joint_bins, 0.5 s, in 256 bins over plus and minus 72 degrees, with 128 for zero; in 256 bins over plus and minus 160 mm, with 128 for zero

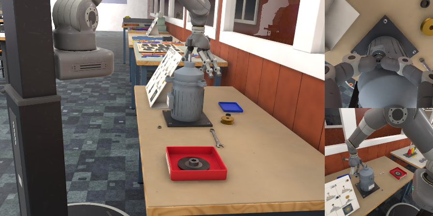R joints -33 44 -38 95 17 61 42, 642 52 211, 0 0 -100, 22 -98 0, 6, tips 0 -16 158, 30 109 169, 0 13 161, -30 108 169. Torso joints 763. Base. Camera -317 -1035 488, 55 77 -31, 82 -57 4

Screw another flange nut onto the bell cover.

138 123 143 128 117 123 79 10 128 125 130 128 139 119 128 134 131 128 144 117 128 128 128 128
